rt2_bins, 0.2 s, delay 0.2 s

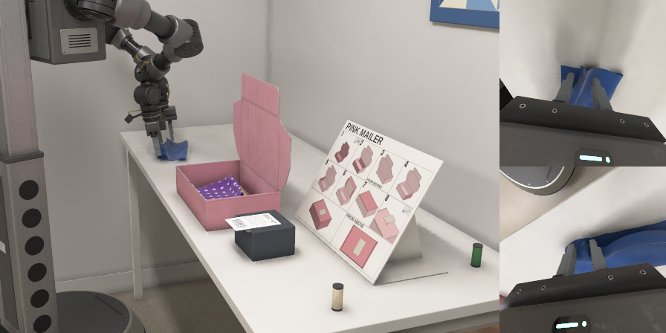R 403 -36 806, 11 -11 -99, 61 79 -2, 26. L 536 98 806, 11 -11 -99, 78 -60 15, 33. Base. Camera -855 -1849 1412, 66 70 -29, 73 -69 1

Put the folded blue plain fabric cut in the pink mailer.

0 128 128 129 128 128 128 179 128 128 129 128 128 128 179 128 128 128
